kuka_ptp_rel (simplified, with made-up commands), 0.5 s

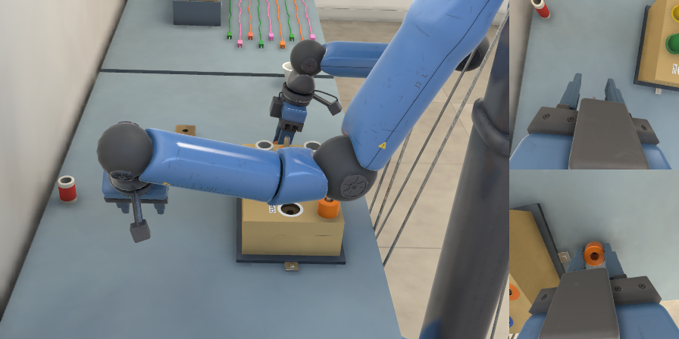R joints 1 -31 121 0 -79 -2, 285 -221 24, 20 -1 -98, 0 -100 1, 37. L joints 10 19 88 36 -109 -89, 539 171 151, 0 -57 -82, -100 0 0, 46. Torso joints 795. Base. Camera 398 1070 827, -4 -83 -56, -100 2 4

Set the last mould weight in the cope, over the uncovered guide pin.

R: PTP_REL {A1 -6.17, A2 -0.26, A3 10.46, A4 -0.70, A5 -10.23, A6 3.51}
R: GRIP(0.2)
L: PTP_REL {A1 0.01, A2 -0.04, A3 0.06, A4 0.01, A5 -0.01, A6 0.00}
